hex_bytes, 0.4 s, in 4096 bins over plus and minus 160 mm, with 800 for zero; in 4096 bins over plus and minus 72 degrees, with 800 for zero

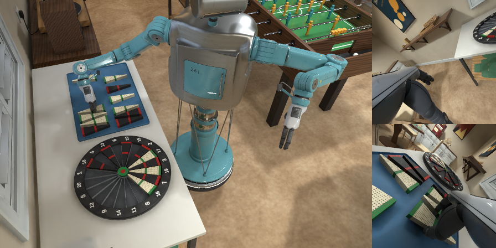R -463 1123 1107, 0 100 0, 36 0 -93, 18, tips 15 24 124, 15 70 126, 6 43 74. L 416 878 737, 0 100 0, 32 0 95, 96, tips 15 12 123, 21 -106 124, 4 -106 125. Base. Camera 1149, 2 74 67, 100 -3 0

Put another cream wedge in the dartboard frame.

8008027FB800800800FD18118837E88117B37E98058017BD800800800800800800000800800800800800800800800800800800800
